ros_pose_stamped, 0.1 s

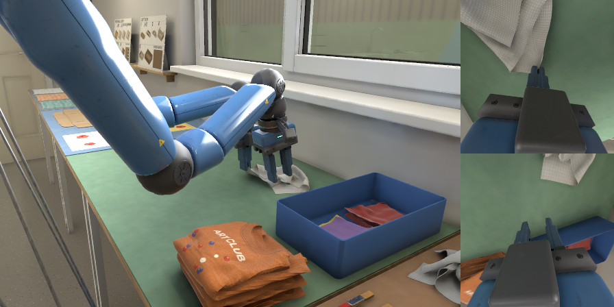R 597 -73 877, 21 -1 -98, 97 -9 21, 34. L 651 150 817, 8 0 -100, -100 -4 -8, 2. Base. Camera 38 -713 1209, 52 80 -32, 84 -54 0
right_pose: {position: {x: 0.5971, y: -0.0728, z: 0.8768}, orientation: {x: 0.734, y: 0.670, z: 0.076, w: 0.074}}
right_gripper: {position: 0.0344}
left_pose: {position: {x: 0.6509, y: 0.1501, z: 0.8174}, orientation: {x: -0.722, y: 0.691, z: -0.027, w: 0.028}}
left_gripper: {position: 0.0023}
base: {forward: 0.0000, left: 0.0000, turn_left: 0.000}

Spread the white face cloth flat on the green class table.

right_pose: {position: {x: 0.5971, y: -0.0727, z: 0.8767}, orientation: {x: 0.734, y: 0.670, z: 0.076, w: 0.074}}
left_pose: {position: {x: 0.6467, y: 0.1660, z: 0.8219}, orientation: {x: -0.715, y: 0.697, z: -0.034, w: 0.035}}
left_gripper: {position: 0.0009}
